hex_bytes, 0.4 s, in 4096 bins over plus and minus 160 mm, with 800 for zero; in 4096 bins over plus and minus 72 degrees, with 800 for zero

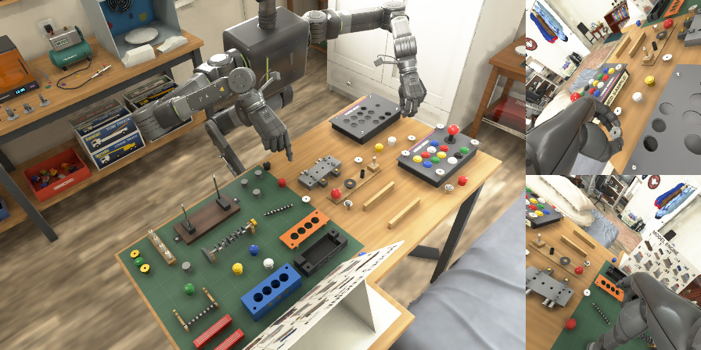R -33 741 854, 0 100 0, 63 0 -77, 72, tips 15 -12 123, 15 105 124, 6 44 74, -10 40 66, -21 39 59. L 429 862 1143, 0 100 -1, -17 0 98, 17, tips 16 -31 124, 24 -63 125, 5 -63 125, -10 -40 59, -21 -40 54. Base. Camera 1735, -7 70 71, 99 10 0

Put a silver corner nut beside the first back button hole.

8007FC7FE800800800403800800800800800800800800800800800800800800800829A4476A800800800FB37F28067F78008008008008008007F57EB7E57FC7F57F0800800800
